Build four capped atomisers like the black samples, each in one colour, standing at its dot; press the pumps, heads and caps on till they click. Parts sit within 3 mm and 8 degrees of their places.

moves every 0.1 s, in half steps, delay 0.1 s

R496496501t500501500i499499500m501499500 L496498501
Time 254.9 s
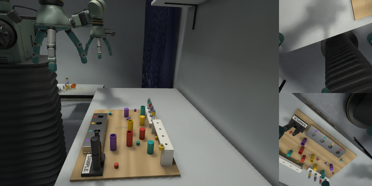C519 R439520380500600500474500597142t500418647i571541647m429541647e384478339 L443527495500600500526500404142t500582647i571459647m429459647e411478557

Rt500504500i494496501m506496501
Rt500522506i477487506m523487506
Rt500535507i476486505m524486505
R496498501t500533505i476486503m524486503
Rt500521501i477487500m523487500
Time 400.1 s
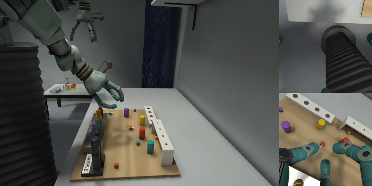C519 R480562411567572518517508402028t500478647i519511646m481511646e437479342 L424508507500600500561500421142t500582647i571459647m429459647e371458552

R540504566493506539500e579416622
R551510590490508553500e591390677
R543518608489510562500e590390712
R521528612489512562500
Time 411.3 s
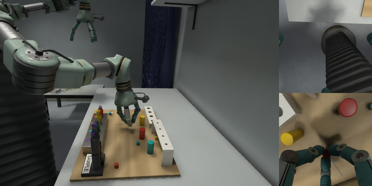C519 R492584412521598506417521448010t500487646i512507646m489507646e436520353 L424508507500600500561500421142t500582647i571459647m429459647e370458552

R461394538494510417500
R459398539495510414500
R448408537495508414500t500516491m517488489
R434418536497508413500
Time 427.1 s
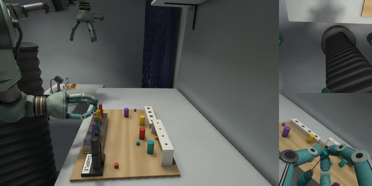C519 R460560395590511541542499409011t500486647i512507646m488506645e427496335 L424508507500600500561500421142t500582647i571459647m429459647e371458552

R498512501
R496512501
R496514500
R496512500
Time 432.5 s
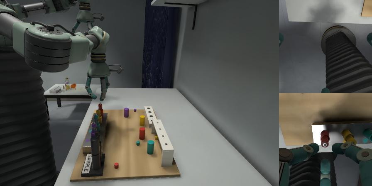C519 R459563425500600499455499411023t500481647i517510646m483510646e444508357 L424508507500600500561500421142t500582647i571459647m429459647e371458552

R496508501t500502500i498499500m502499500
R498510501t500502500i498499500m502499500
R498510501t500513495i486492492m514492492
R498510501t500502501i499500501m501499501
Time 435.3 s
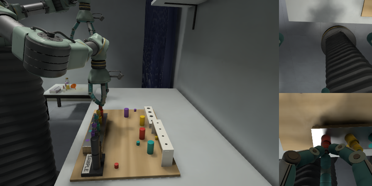C519 R459569426501600500455500411006t500489647i512507649m492505646e443512357 L424508507500600500561500421142t500582647i571459647m429459647e371458552

Rt500490500i507504498m480511503
R496500500m480511502
R496494500t500496500i504502500m495503499
R496484500m504497498
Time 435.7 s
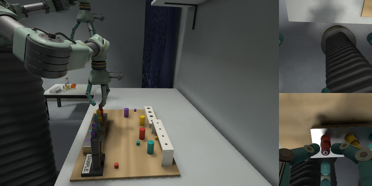C519 R459570426500600499455499411030t500480647i517510647m474515649e443512357 L424508507500600500561500421142t500582647i571459647m429459647e371458552

R495474498m507496498
R498468479
R502468448501498502500
R506474414m502499500
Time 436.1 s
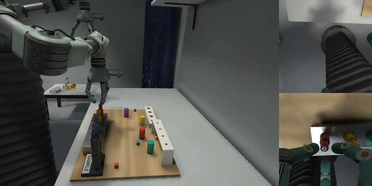C519 R459567424501600499455500411027t500479647i518510647m480511647e443510357 L424508507500600500561500421142t500582647i571459647m429459647e371458552

R507480388
R507484379
R507486379
R506488397500500500500
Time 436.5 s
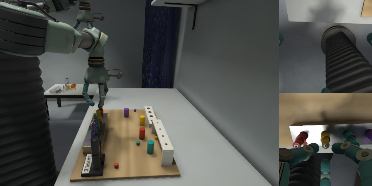C519 R460564408500600499455499411026t500479647i518510647m482511647e437498344 L424508507500600500561500421142t500582647i571459647m429459647e371458552

R504490421
R502494450
hold
hold
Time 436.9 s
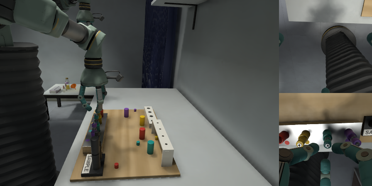C519 R461563396500600500455499410026t500479647i518510647m482510647e431483337 L424508507500600500561500421142t500582647i571459647m429459647e370458552

hold
hold
hold
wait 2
R498502501
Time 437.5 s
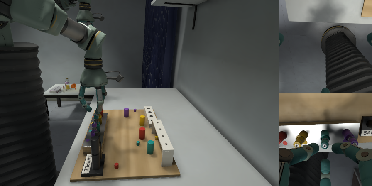C519 R461563395500600499455499411026t500479647i518510647m482510647e430481337 L424508507500600500561500421142t500582647i571459647m429459647e371458552

R498510501
R497524499
R497534499
R497536499
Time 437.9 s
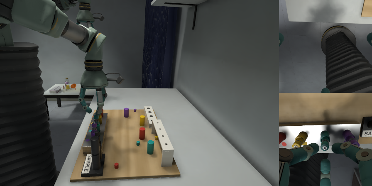C519 R461566395499600499455499410026t500479647i518510647m482510647e431482337 L424508507500600500561500421142t500582647i571459647m429459647e371458552

R498528501
R498516501
R496508501502500499500
hold
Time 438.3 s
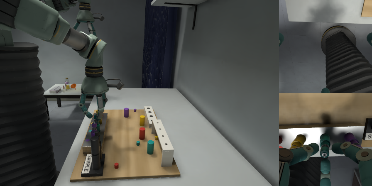C519 R461570395499600499455499410026t500479647i518510647m482510647e431485337 L424508507500600500561500421142t500582647i571459647m429459647e371458552

hold
R497496499
hold
Rt500504500i496498500m504498500
Rt500505500
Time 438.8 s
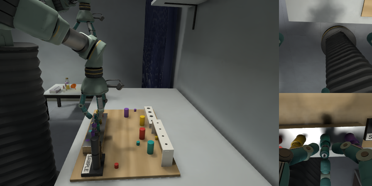C519 R461571395500600500455500410026t500479647i518510647m482510647e431485337 L424508507500600500561500421142t500582647i571459647m429459647e371458552

Rt500505500i496498500m505497500
Rt500505500i495497500m505497500
Rt500505500m505497500
Rt500505500i495497500m505497500
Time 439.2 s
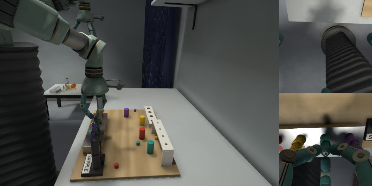C519 R461571395500600500455500410013t500485647i513507647m487507647e431485337 L424508507500600500561500421142t500582647i571459647m429459647e371458552

Rt500502499i497498498m503498498
Rt500505497i492496495m508495495
hold
Rt500507497i492496496m508496496
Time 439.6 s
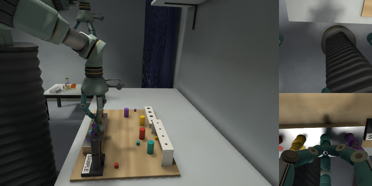C519 R461570395500600500455500410008t500487646i511506646m490506646e431484337 L424508507500600500561500421142t500582647i571459647m429459647e371458552

Ri494496498
hold
Ri494496497m506496497
Rt500504498i493496496m507495496
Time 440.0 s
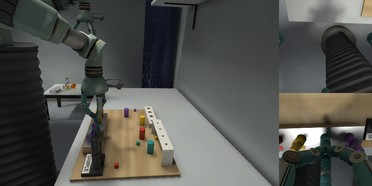C519 R461570395500600500455500410003t500491645i509505646m492505645e431484337 L424508507500600500561500421142t500582647i571459647m429459647e371458552

Rt500505498i492495496m508495496
Rt500506497i491495495m509494495
R496506500t500507497i490494494m510494494
R496510500t500508496i489494493m511493493
R496514500i488493492m512493492
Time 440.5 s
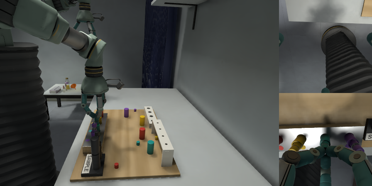C519 R461570395500600500455500410002t500491645i508505646m493505645e431484337 L424508507500600500561500421142t500582647i571459647m429459647e371458552

R496518501t500509495i487493492m513492492
R496522500t500510495i486492491m514492491
R496524500t500511494i485492490m515491490
R497528499t500512493i484491489m516491489
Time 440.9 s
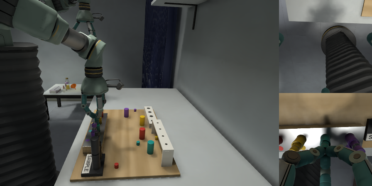C519 R461571395500600500455500410002t500490645i508504645m493504645e431485337 L424508507500600500561500421142t500582647i571459647m429459647e371458552

R497532499
R497536499t500514492i482490488m518490488
R497540499i481490487m519489487
R502500499500500500500t500515492i480489487
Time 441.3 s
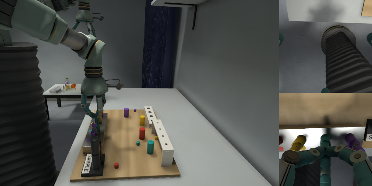C519 R461571395501600500455501410003t500491645i509505645m492505645e431485337 L423507507500600500561500421142t500582647i571459647m429459647e371458552

Rt500516491i479488486m521488486
R501500497i478487485m522488485
Rt500517490i477486484m522488484
Rt500518489i477486482m523487483
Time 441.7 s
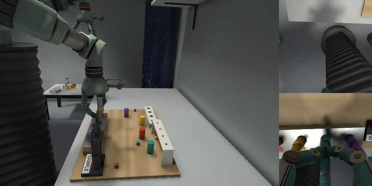C519 R462570395501600500455500410002t500491645i508505645m492504645e431485337 L424508507500600500561500421142t500582647i571459647m429459647e371458552

Rt500519488i476486481m524487482
Ri475485480m525486481
Rt500520487i474485479m526486480
Rm526486479
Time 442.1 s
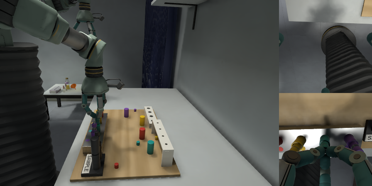C519 R462570395501600500455500410002t500491645i508505646m492504645e431484337 L424508507500600500561500421142t500582647i571459647m429459647e371458552

Rt500513491i481489485m518490486
R498500501t500500498i497498496m502499497
Rt500490501i508505500m491506501
Rt500488502i511506501m489508502
Rt500487503i512506503m489507503
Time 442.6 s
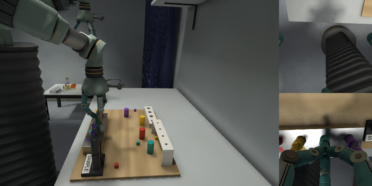C519 R462570395501600500455500410005t500489644i509505644m492504644e431485337 L424508507500600500561500421142t500582647i571459647m429459647e371458552

Rt500493502i506503502m494503502
R496492500t500499501i501501501m498501501
R496488500t500502500i499500500
R496474501
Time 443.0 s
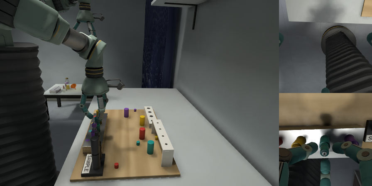C519 R462571395501600500456501410028t500477647i519511647m481511647e431484337 L424508507500600500561500421142t500582647i571459647m429459647e370458552

R497462499500502500500
R499456492500512500500
R499458481500526500500
R498470473500538500500
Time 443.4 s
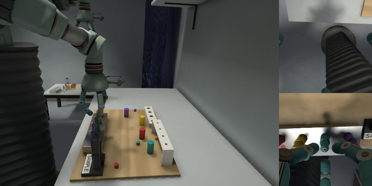C519 R462566395501600500454501411027t500479647i518511647m481511647e431482337 L424508507500600500561500421142t500582647i571459647m429459647e370458552

R498482467500546500500
R499492464500548500500
R500496461500550500500
R500498461500552500500
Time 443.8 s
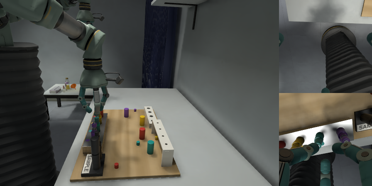C519 R462563391501600500436501423027t500479647i518511647m481511647e428475335 L424508507500600500561500421142t500582647i571459647m429459647e371458552

R498498462500552500500
R498498462500550500500
R497498465500548500500
R499496470500540500500
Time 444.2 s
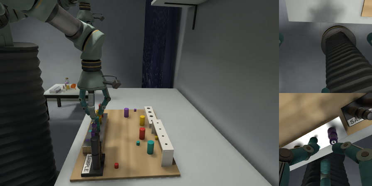C519 R463563385500600500418500443027t500479647i518511647m481511647e426470334 L424508507500600500561500421142t500582647i571459647m429459647e371458552

R498498477500530500500
R499496485500518500500
hold
hold
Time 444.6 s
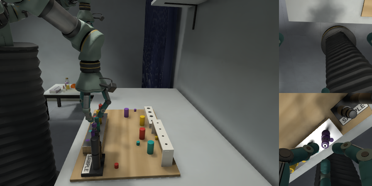C519 R463563381500600500409500459027t500479647i518511647m481511647e425467334 L424508507500600500561500421142t500582647i571459647m429459647e371458552

hold
R496498501
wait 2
R496504501
R496512501
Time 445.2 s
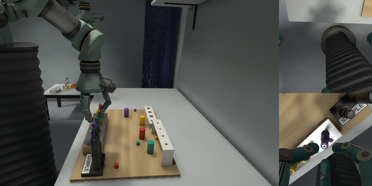C519 R463563380500600500408500460027t500479647i518511647m481511647e424466334 L424508507500600500561500421142t500582647i571459647m429459647e370458552

R496526501
R497536499
R497536499
R498530501
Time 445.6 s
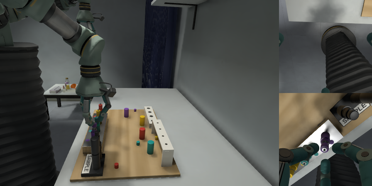C519 R463567381500600500408500460027t500479647i518511647m481511647e425469334 L424508507500600500561500421142t500582647i571459647m429459647e370458552

R498518501
hold
hold
hold
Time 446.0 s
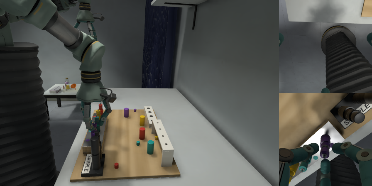C519 R463571381500600500408500460027t500479647i518511647m481511647e427472335 L424508507500600500561500421142t500582647i571459647m429459647e370458552

hold
Rt500506500i496497500m505497500
hold
Rt500506500i496497500m505497500
Rt500506500i495497500m506497500
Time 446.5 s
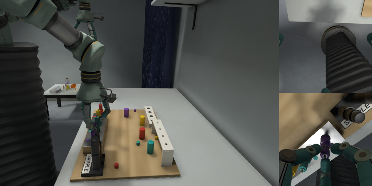C519 R463571381500600500408500460018t500484647i515509647m485509647e427472335 L424508507500600500561500421142t500582647i571459647m429459647e370458552

Rt500506500i495498500m505497500
Rt500502500i497499500
Rt500505497i493496496m507496496
Rt500510494i487492492m513492491
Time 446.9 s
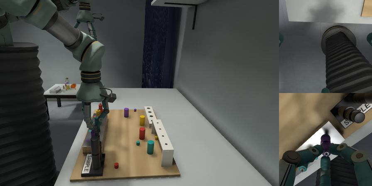C519 R463571381500600500408500460012t500487648i513508648m488507648e427472335 L424508507500600500561500421142t500582647i571459647m429459647e370458552

Rt500514492i483490489m518490488
Rt500511494i487492491m514493491
Rt500504498i494497497m506497497
Rt500504498i493497496m506496496
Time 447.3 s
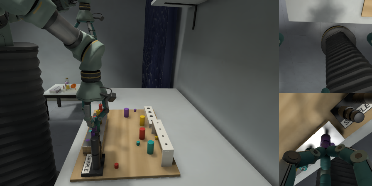C519 R463570381500600500408500460003t500492645i510505645m492505645e427471335 L424508507500600500561500421142t500582647i571459647m429459647e371458552

Ri492496496m507496496
Rt500506497i491495495m508495495
Rt500507496i490495494m509494494
Ri489494494m510494494
Rt500508496i488494493m511493493
R496504500t500509495i487493492m512493492
R496508500t500510494i486493491m513492491
